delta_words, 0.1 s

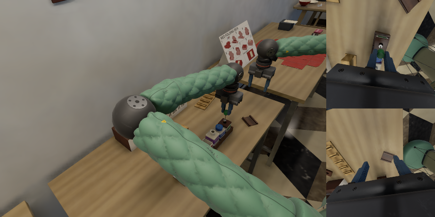R 441 625 875, 0 100 0, 74 0 -67, 70. L 247 650 727, -1 100 -1, 73 0 -68, 20. Camera 807, -6 64 77, 100 9 0

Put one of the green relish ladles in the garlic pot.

R right 0 L right 1 down 2 near 1 close 6
